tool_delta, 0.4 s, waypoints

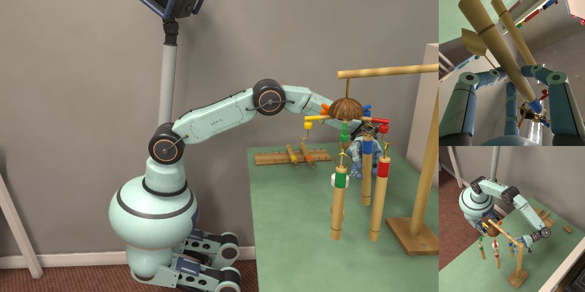R 354 458 760, -39 7 -92, 38 -89 -23, 25, tips 0 -19 145, 22 13 146, -15 7 145. Base. Camera 641, -4 42 91, 100 9 0

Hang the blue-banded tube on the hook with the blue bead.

R501497501500500500503t500498500i502502500m498502500 B500500500
